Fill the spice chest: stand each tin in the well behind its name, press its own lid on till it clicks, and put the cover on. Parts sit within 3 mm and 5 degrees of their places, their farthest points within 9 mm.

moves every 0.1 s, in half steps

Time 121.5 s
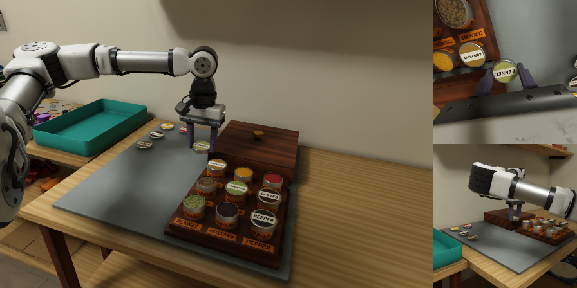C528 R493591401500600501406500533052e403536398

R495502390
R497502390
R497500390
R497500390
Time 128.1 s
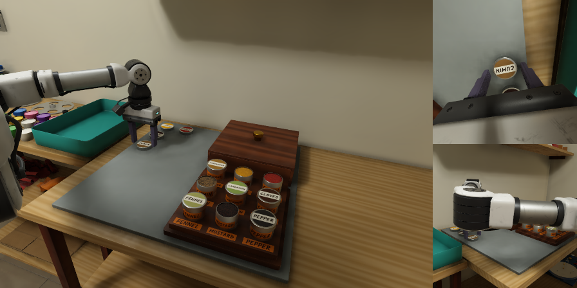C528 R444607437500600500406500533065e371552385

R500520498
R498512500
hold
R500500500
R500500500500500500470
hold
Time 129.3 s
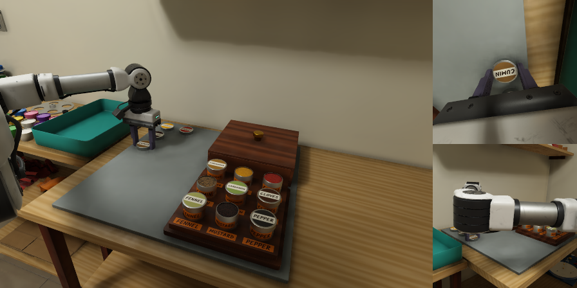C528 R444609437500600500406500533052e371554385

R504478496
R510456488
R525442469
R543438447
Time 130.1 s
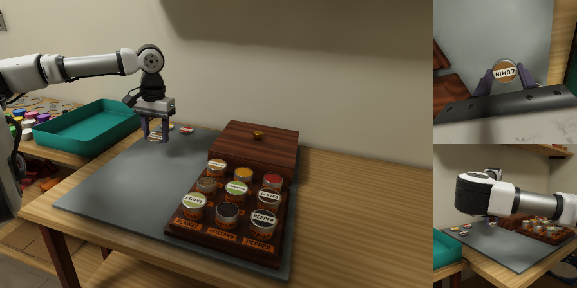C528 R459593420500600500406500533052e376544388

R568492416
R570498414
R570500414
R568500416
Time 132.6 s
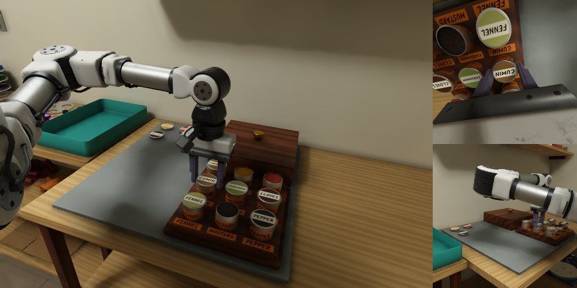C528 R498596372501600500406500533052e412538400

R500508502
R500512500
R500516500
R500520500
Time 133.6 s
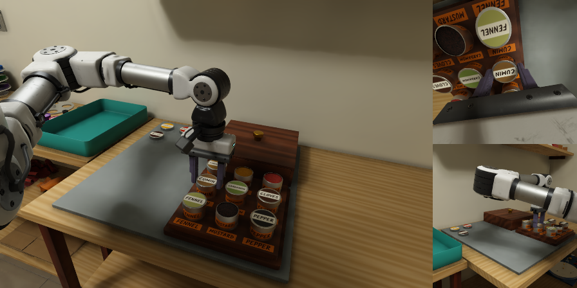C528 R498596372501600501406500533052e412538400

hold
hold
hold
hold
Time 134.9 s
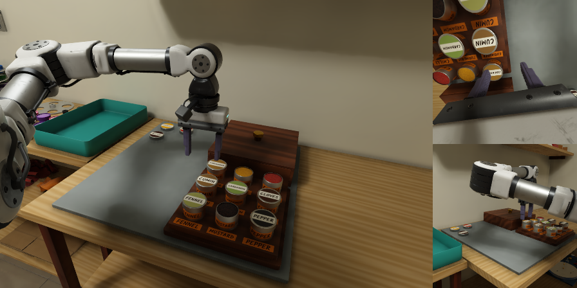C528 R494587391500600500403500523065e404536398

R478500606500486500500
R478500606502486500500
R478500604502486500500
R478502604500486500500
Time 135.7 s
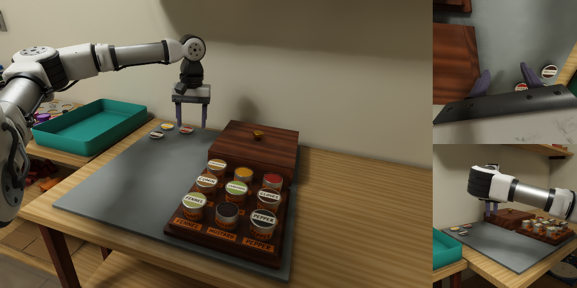C528 R483588437500600500400500503065e403539398

R480514604502486498500
R480522602502486498500
R482532598502486500500
R486548586500486500500
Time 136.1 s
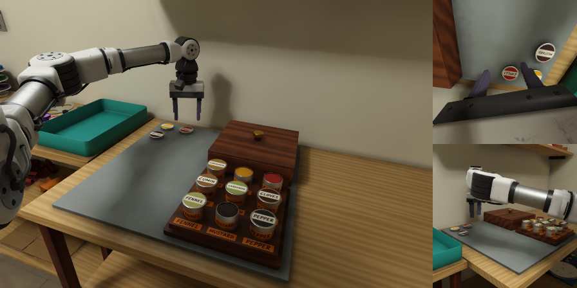C528 R478592459500600500400500492065e410542400

R488558570502486500500
R493554542502486500500
R500538518502488500500
R502520504
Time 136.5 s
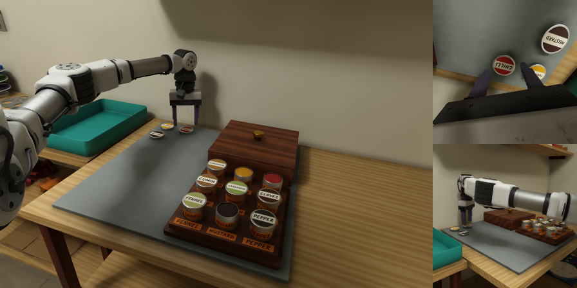C528 R475602469500600500401500483065e416548401

hold
hold
hold
R502512498
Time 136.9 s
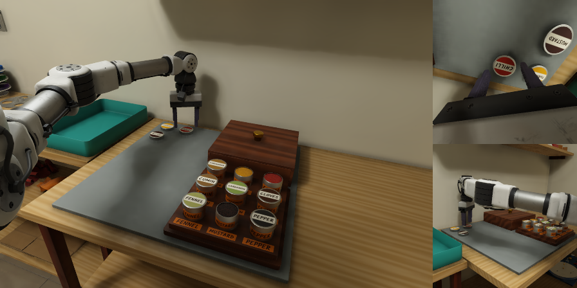C528 R476604469500600500402500482065e416548401

R502524498
R500528498
R500522500500498500500
R500512500
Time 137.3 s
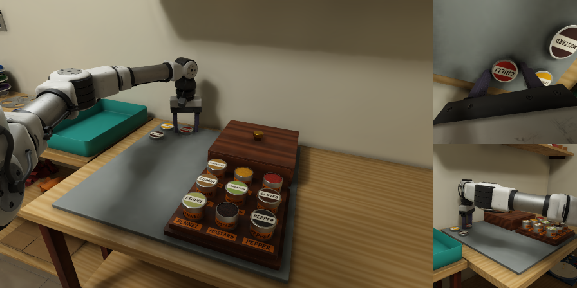C528 R476609469500600500402500481065e415551401

hold
hold
R500500500500500500470
hold
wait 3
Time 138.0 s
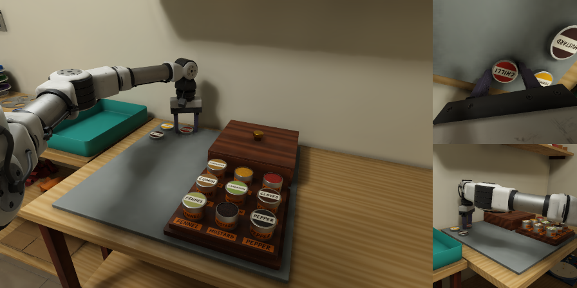C528 R476609469500600500402500481052e415551401

hold
hold
hold
R502478496
R508456488
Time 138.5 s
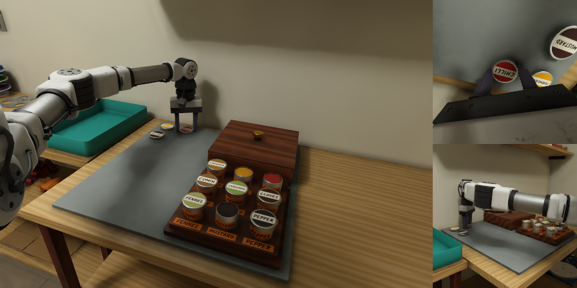C528 R476609469500600500402500481051e415550401

R523440465
R539438439
R552446421
R558462413
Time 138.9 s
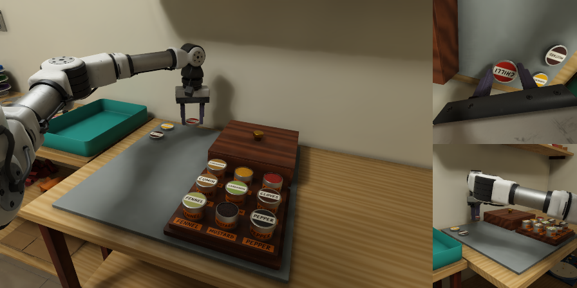C528 R484595457500600501402501481051e413543401

R560476409
R562482407
R562488405
R562494405
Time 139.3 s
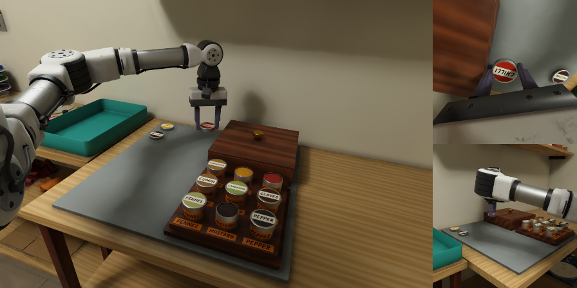C528 R496591440500600501402501481051e415540400

R562496407e534502503
R562498407
R562500407
R562500407
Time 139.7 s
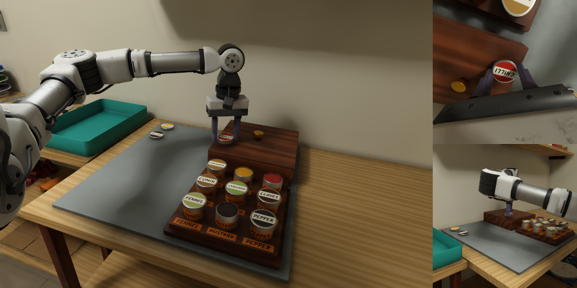C528 R512590417501600500402501481051e423540401

R562500407500500502500
R562500407
R562500407
R562500407
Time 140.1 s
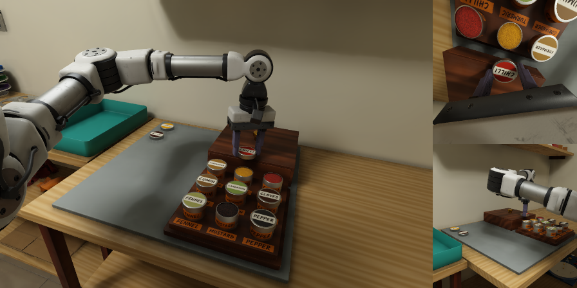C528 R526590397500600501402500481051e436538399

R560502409
R554506417
R539508439
R525510463500498498500
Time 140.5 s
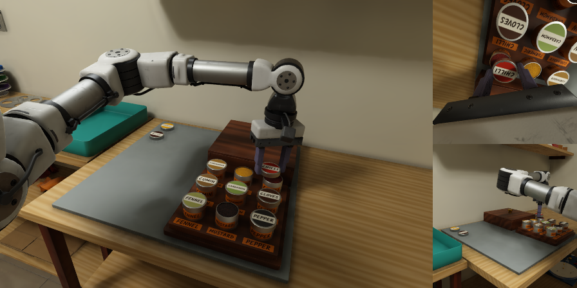C528 R538592380500600501402500481051e449538396

R512508484
hold
R500500500
hold
hold
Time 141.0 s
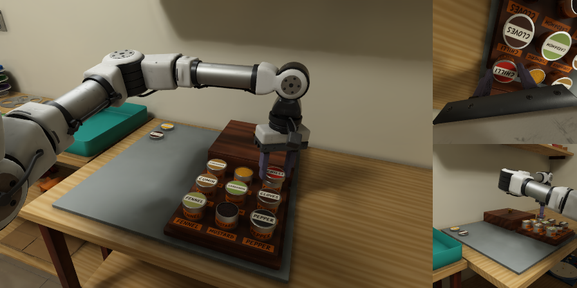C528 R539593377501600501402501480051e451538396

R500502504
R498504506
R498508504
R500510502
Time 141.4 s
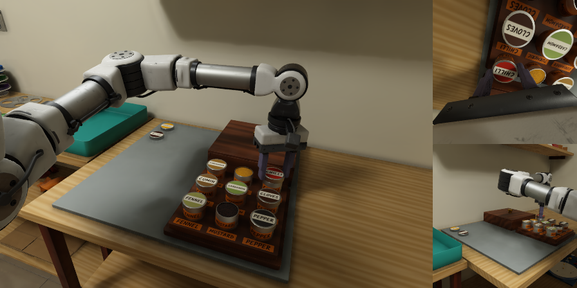C528 R539594378501600501402501480051e450538396

R500512500
R500512500
R500510500
hold
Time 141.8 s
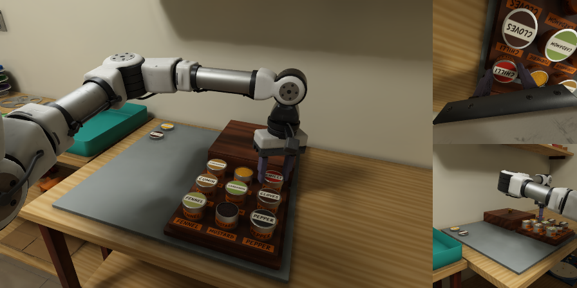C528 R539596378500600501402501480051e450540396

hold
R500506500
R500512500
R500518500
R500522500
R500522500
hold
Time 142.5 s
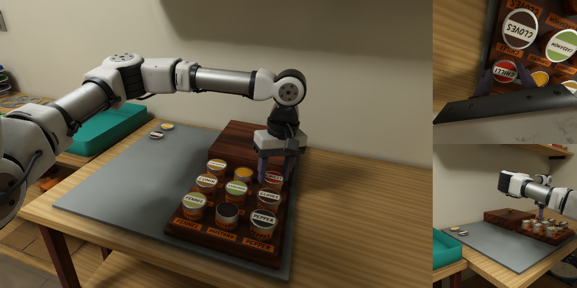C528 R539596378501600501402501480051e450540396

hold
R500512500
R500502500500500502513
R500500500
hold
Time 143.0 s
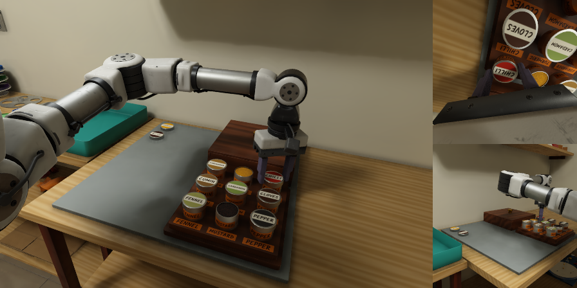C528 R539596378500600500402500480061e451540396

hold
hold
hold
R496480504
R490460510500502500500
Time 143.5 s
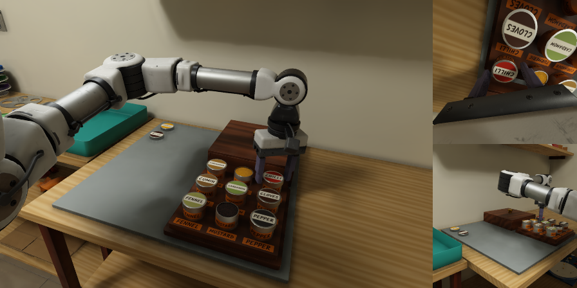C528 R539595378500600501402500480064e450539396

R467454529500506500500
R443464553500510500500
R426480568498512500500
R420494574500512500500
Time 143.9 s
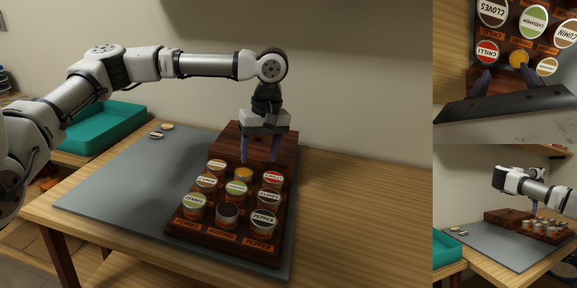C528 R528587388500600500401500487064e438536399

R418500574500512500500
R416500576500514500500
R416500576500514500500
R418502576500512502500
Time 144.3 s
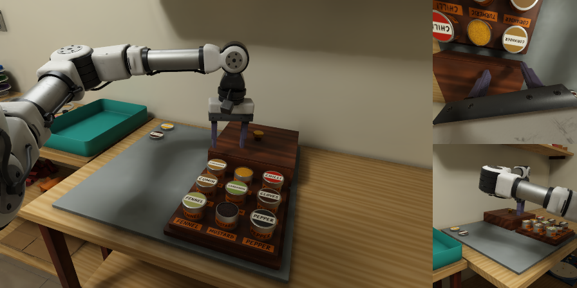C528 R509587404501600500400501497064e419538400

R418502574500512502500
R418500576500512500500
R418500576500512500500
R418502576500512500500
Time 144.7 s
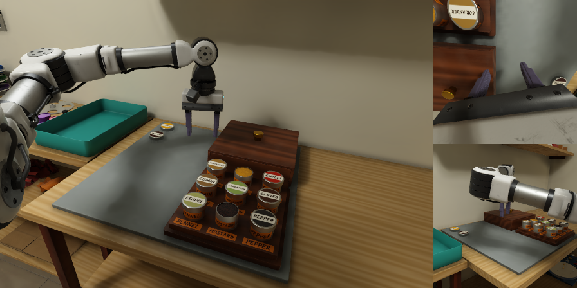C528 R491587421501600500400501506064e404540399

R418506576500514500500
R416508574500514500500
R418510574502512502500
R418514576502512502500
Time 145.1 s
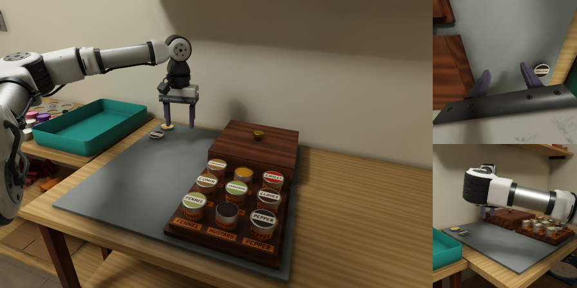C528 R473589437501600500401501516064e393542396

R420522574500512500500
R422530572500512500500
R431544564500512500500
R443554553500514500500
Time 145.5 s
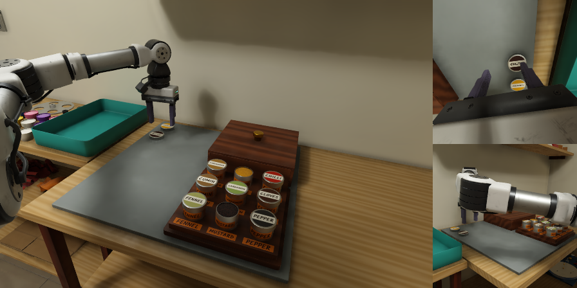C528 R456595452500600499403501525064e387546394

R463550533502514500500
R484538516502512500500
R496522504
hold
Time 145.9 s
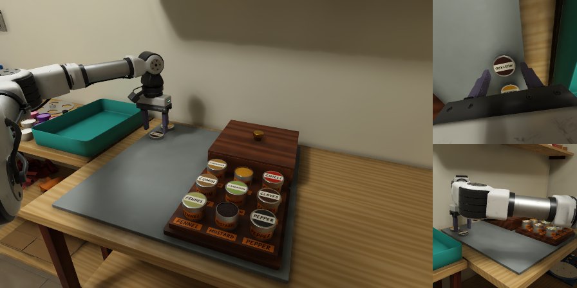C528 R450604457501600500406501533064e386551394

hold
hold
R502512500
R502526498
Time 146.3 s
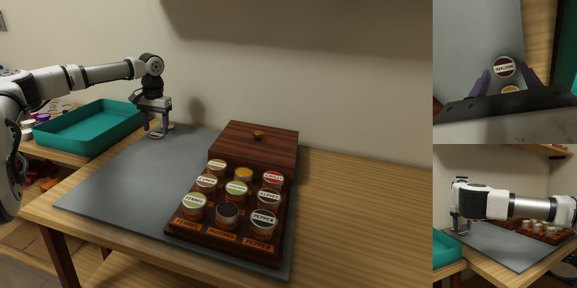C528 R450605456500600500406500533064e386551394

R502528498
R500522500
R500512500
hold
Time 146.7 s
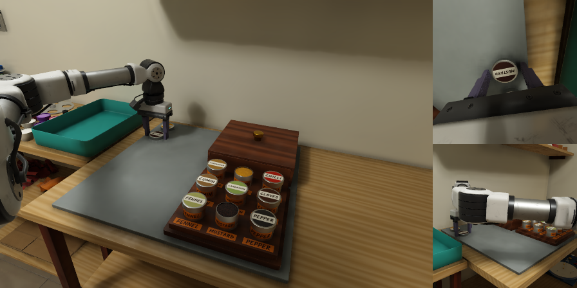C528 R451610456500600500406500533064e385553394

hold
R500500500500500500470
hold
hold
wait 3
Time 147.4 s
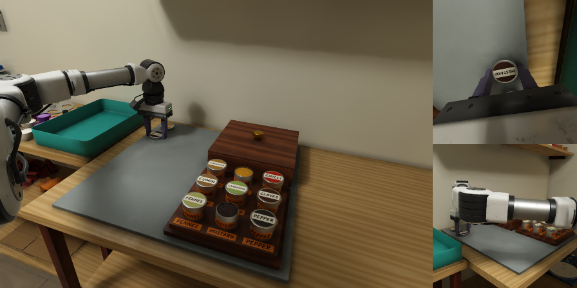C528 R451610456500600500406500533052e385553394

hold
hold
R502480494
R506456486
R519440462
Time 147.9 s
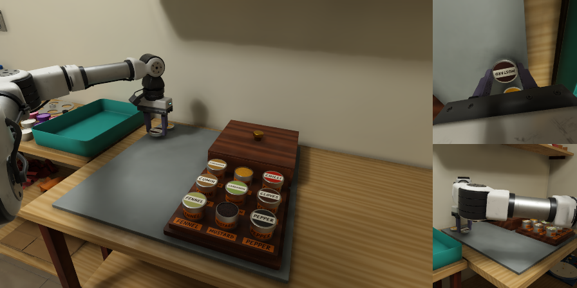C528 R451605455501600500406500533052e385551393

R533436437
R542444419e494478496
R546460409
R550474405
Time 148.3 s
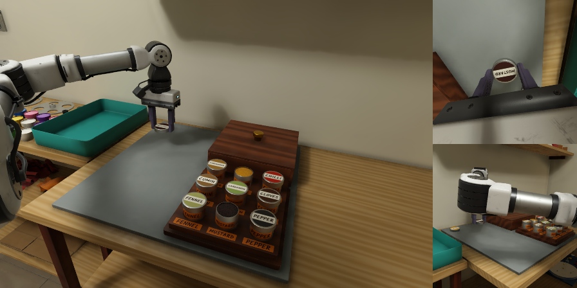C528 R460593439501600501405500533052e383546392

R552480403
R552486401
R552492401
R552494401
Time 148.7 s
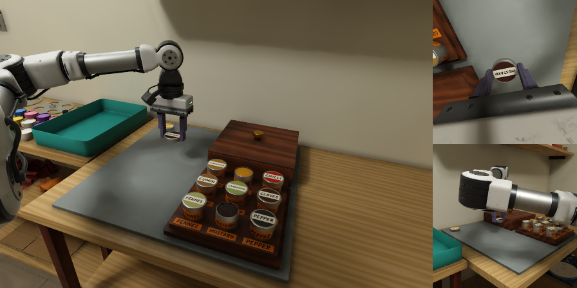C528 R473590415501600501405500533052e385543393

R552496401
R552500401
R552500401500500502500
R552500401
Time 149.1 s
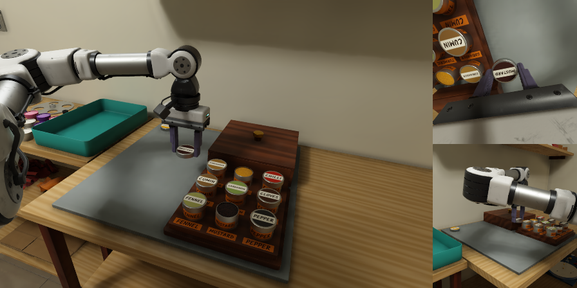C528 R484590396500600500405500533052e394540396

R552500403
R552500403
R552500401
R552500401
